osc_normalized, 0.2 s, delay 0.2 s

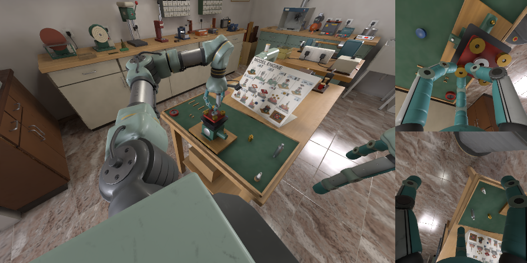R 383 -3 292, 0 0 -100, 0 100 0, 142, tips 0 -82 147, 71 41 147, -71 41 147. L 419 490 173, 0 0 -100, -39 -92 0, 18, tips 0 17 146, 14 -9 146, -16 -9 147. Base. Head 59 45. Camera 67 73 537, 37 61 -71, 85 -52 0

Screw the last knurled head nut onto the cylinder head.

[0.000, 0.000, 0.000, 0.000, 0.000, 0.000, -1.00, 0.000, 0.000, 0.000, 0.000, 0.000, 0.000, 0.000, 0.000, 0.000, 0.000, 0.000, 0.000, 0.001, 0.000, -0.009, 0.67, 0.000, 0.024, 0.004, 0.028, -0.015, 0.007, -0.027, -0.013, 0.007, 0.000, 0.000, 0.000, 0.000, 0.000]
